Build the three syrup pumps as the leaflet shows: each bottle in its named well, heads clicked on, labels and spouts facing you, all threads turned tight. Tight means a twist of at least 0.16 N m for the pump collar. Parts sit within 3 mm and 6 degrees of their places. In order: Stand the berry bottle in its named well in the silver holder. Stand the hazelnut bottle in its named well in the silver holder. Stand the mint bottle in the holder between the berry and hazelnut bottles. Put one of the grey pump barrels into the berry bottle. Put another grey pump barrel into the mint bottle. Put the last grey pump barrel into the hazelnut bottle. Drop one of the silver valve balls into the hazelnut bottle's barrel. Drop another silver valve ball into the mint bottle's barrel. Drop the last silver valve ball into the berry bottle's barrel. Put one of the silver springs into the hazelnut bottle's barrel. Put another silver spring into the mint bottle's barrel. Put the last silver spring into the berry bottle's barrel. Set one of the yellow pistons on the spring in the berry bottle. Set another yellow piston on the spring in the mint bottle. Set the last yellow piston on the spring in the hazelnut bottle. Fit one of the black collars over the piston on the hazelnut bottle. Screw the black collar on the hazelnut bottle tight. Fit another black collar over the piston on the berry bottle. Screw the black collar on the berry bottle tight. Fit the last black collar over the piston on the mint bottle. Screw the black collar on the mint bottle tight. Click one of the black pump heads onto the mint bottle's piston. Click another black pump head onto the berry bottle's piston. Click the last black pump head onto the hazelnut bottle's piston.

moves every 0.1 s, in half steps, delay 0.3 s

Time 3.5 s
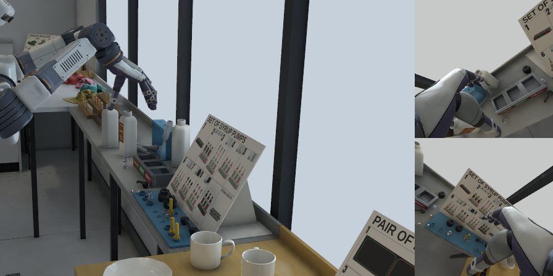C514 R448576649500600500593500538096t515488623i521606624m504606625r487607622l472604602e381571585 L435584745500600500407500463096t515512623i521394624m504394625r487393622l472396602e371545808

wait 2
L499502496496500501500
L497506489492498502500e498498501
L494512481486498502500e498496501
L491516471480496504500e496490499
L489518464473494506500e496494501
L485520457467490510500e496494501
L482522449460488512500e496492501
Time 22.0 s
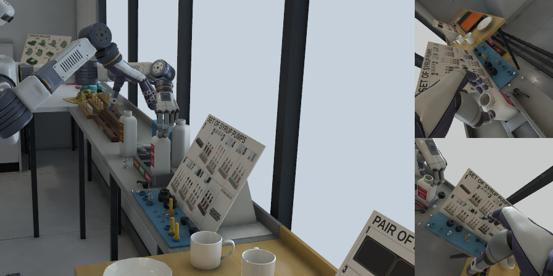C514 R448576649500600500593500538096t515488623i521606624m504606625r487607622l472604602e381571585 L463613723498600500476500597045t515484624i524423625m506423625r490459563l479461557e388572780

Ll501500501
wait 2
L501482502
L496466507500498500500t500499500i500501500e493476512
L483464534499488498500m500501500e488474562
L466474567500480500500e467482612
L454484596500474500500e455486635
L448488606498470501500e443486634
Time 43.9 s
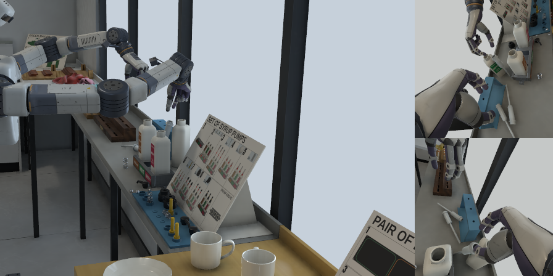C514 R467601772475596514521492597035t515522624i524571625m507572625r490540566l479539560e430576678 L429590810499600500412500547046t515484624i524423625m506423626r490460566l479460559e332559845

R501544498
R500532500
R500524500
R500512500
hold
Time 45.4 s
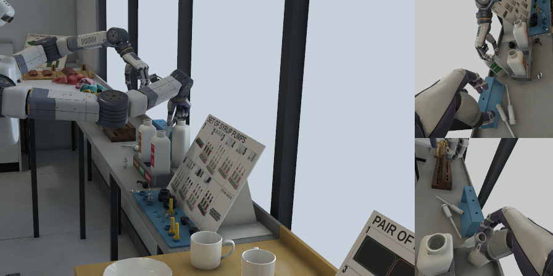C514 R468614772475596516521489597018t515531624i523564625m506565625r490540564l479539558e430584675 L429590810499600500412500547046t515484624i524423625m506423626r490460566l479460559e332559845

Rt501512497i499494498r500500497l500501498
R500492500t501514496i499493498m499491497l501501498
R500476500
R500454500t502516495i499493498m499490496r500501498l500501498
R500434500
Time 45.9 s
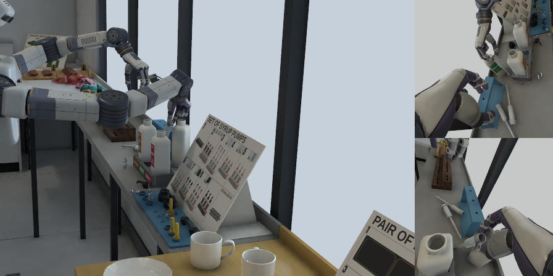C514 R468614772475596516521489597017t515532624i523562625m507565626r490540560l479540555e430584675 L429590810499600500412500547046t515484624i524423625m506423626r490460566l479460559e332559845

R498424501
R498418501i499492498r499501498l500501498e500448513
R500416500
R502416499
R500418494499500498500m500490495r500502499
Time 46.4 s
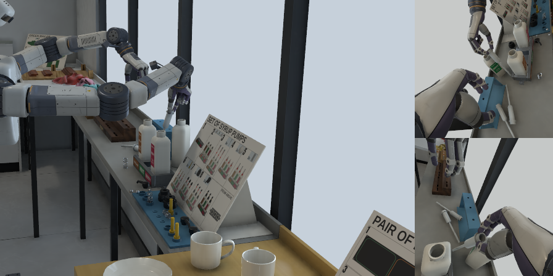C514 R468603771475596516521489597016t514532624i523562625m506565626r490541558l478541553e430579676 L429590810499600500412499547046t515484624i524423625m506423626r490460566l479460559e332559845

R500418485
R502416466497500497500
R505414446496500495500
R507418427498500492500
R506426417497500490500e499460442
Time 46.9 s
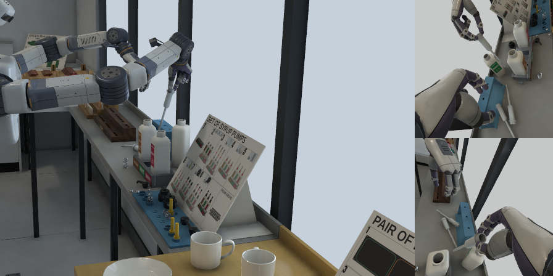C514 R468580770476596515521490597016t514532624i523562625m506565626r490543556l478542551e429567679 L429590811499600500412500547046t515484624i524423625m506423626r490460566l479460559e332559845

R507444406495500489500e499470429
R508468397494500487500e499486415
R509488391494500487500
R509496386494500487500
R507498387494498487500
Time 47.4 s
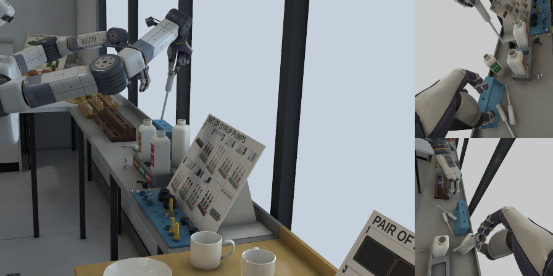C514 R469564753483598513520491597016t514532624i523562625m506565626r490543556l478542551e429557668 L429590810499600500412500547046t515484624i524423625m506423626r490460566l479460559e332559845

R507500387494500487500
R507500391494500487500e483508415
R507500400495500489500e482504426
R507500419496498493500
R503500443498500494500
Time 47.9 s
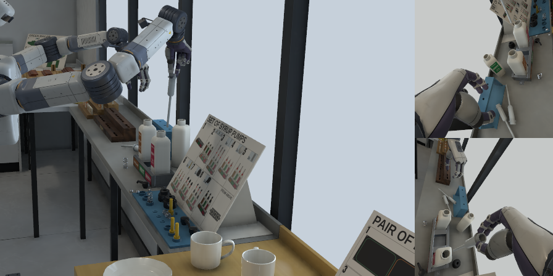C514 R472562722496600508520493598016t514532624i523562625m506565626r490543556l478542551e428559645 L429590810499600500412500547046t515484624i524423625m506423626r490460566l479460559e332559845

R503500468
hold
hold
hold
L512502492500498500500t500499500i499501500m500501499
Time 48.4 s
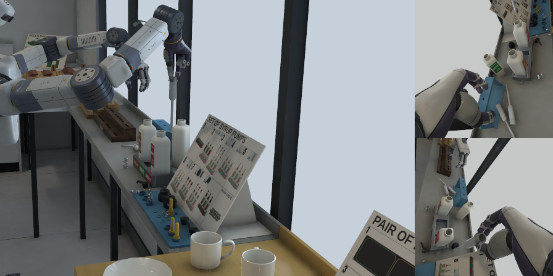C514 R473562707502600506519494598016t514532624i523562625m506565626r490543556l478542551e424561632 L429590810499600500412500547046t515484624i524423625m506423626r490460566l479460559e332559845

L529506479t500495500i499503500m500503499r500500499
L553514461500494500500t500500501i500501500m500501500r500500499
L572518449502492499500t499500500r500500499
L586520438502492499500t500501500r500500501
L589522435500492500500e582492448
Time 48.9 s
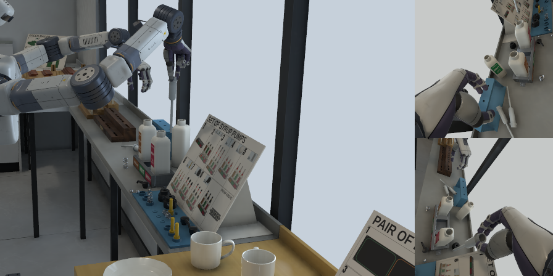C514 R473562707501600506519494598016t514532624i523562625m506565626r490543556l478542551e424561632 L431590809499600500411500546043t515482624i523424625m506424625r490460566l479460559e335559844

L591522435499490498500
L591520435499490498500
L591520435501490498500
L593522434502490499500
L588520438502490499500e573508415
